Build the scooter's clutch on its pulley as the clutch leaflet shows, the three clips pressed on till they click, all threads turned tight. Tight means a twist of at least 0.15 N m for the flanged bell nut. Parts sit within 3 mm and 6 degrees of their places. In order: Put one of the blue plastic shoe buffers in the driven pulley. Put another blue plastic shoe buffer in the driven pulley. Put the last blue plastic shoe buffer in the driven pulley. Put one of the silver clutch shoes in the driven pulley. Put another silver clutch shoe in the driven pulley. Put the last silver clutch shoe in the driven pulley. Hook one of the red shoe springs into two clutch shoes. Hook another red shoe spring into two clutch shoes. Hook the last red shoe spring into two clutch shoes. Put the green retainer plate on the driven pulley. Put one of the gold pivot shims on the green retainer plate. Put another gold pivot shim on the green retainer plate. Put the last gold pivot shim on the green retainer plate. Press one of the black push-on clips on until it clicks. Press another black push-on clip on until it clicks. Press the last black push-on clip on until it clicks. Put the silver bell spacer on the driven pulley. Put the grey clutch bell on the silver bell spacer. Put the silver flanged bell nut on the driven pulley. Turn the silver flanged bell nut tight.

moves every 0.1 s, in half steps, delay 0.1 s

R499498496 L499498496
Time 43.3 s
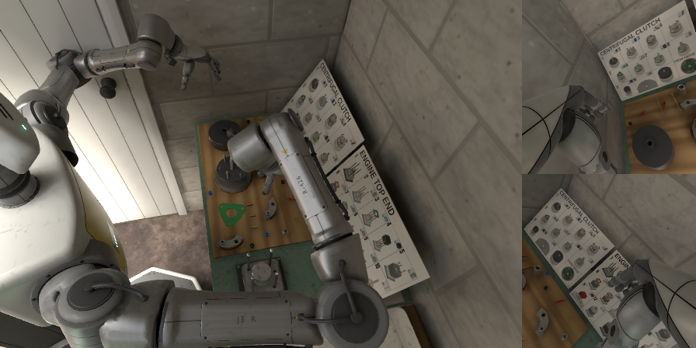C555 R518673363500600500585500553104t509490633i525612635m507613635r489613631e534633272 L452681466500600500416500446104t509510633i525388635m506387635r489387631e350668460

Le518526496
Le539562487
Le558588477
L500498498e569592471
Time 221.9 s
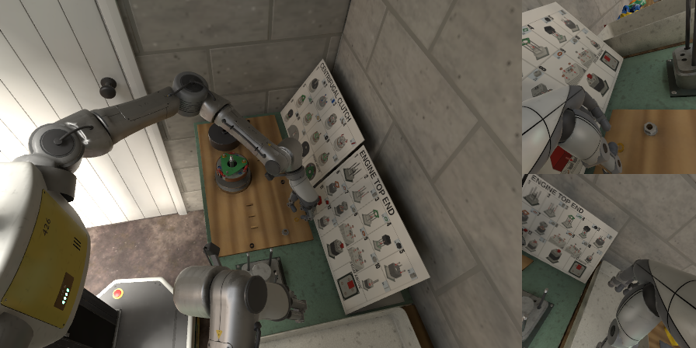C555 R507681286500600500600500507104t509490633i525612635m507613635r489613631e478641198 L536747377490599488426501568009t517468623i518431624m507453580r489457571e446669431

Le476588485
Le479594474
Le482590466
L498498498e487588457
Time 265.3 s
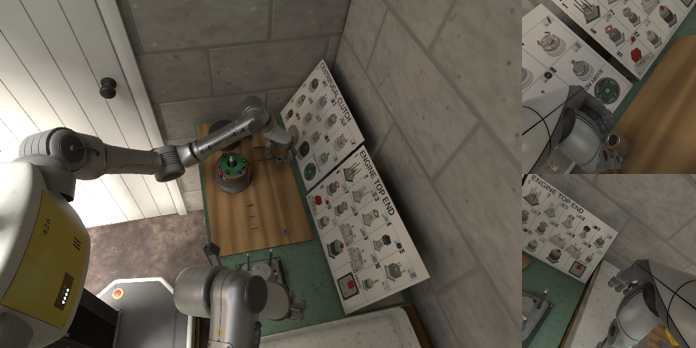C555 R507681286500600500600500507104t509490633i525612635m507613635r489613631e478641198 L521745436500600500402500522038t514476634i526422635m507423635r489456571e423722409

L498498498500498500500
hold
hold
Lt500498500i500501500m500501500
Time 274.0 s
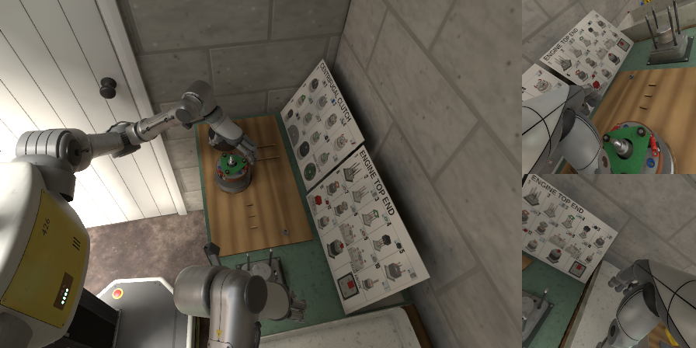C555 R507681286500600500600500507104t509490633i525612635m507613635r489613631e478641198 L478721420500600499410501543104t506538616i525359614m506362615r488363613e382717429

L496496501t500499501i500503503m500501502r500500501
L494488515500496500500t500496503i500505505m500504505r500503504
L488484536500490500500i500505505m500505505
L482500567498476502500t500496502i500505504m500505504r500504504e484498502
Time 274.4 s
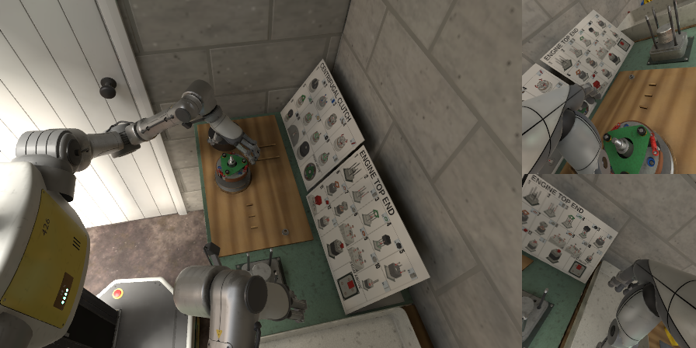C555 R507681286500600500600500507104t509490633i525612635m507613635r489613631e478641198 L477720422500600499409501542104t506537617i525362616m506361617r489361613e381716430

L475524590499462504500t500499500i500502501m500501500e473508491
L473540602497448504500t499496503i500504502m500502501r500502502e470516484
L473544604497440504500t500498501i500501501m500501501e473518481
L473544602495438505500t500498502m500501501e482518482
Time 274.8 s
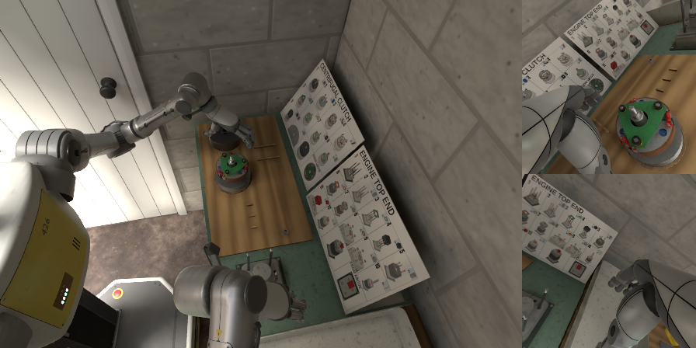C555 R507681286500600500600500507104t509490633i525612635m507613635r489613631e478641198 L473725440498600496401499514104t506533619i525366619m506364619r489365616e375718428

L474544600497442504500t500500499m500500501e490516483
L474546594497450504500
L476544584498462502500
L483540559500478502500
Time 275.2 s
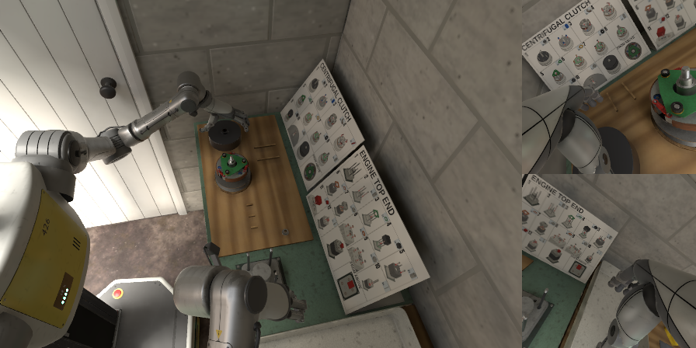C555 R507681286500600500600500507104t509490633i525612635m507613635r489613631e478641198 L468735460498600490403496476104t506532619i525366619m506365620r489365616e373721425

L490534532
L495520511502498500500
hold
hold
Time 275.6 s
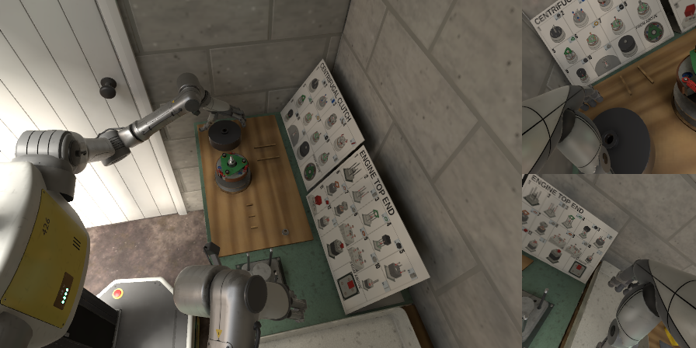C555 R507681286500600500600500507104t509490633i525612635m507613635r489613631e478641198 L466741467498599490405495470104t506532619i525366619m506365620r489365616e373721424

L498498498
L498502498
L500518498502500500500
L502534498
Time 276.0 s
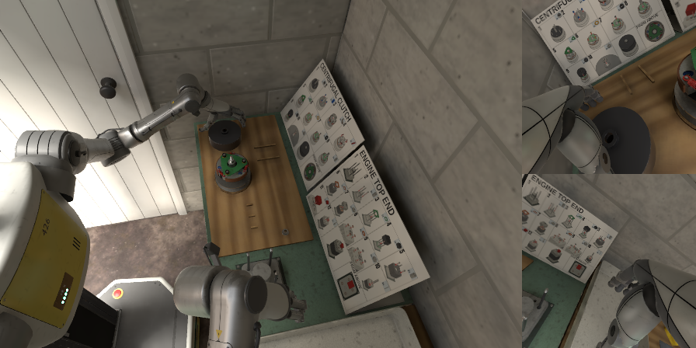C555 R507681286500600500600500507104t509490633i525612635m507613635r489613631e478641198 L466741467498600491405495470104t506532619i525366619m506365620r489365616e372722424

L500534498
L498526500
L498512498
hold
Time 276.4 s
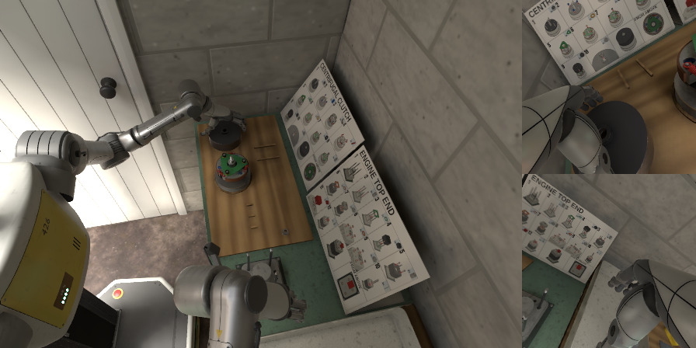C555 R507681286500600500600500507104t509490633i525612635m507613635r489613631e478641198 L466748467498600491405495470104t506532619i525366619m506365620r489365616e372723422

hold
hold
Lt500498504i500503503m500504503r500503503
Lt500495506i500505504m500506504r500505504
Li500505504m500505504r500505504
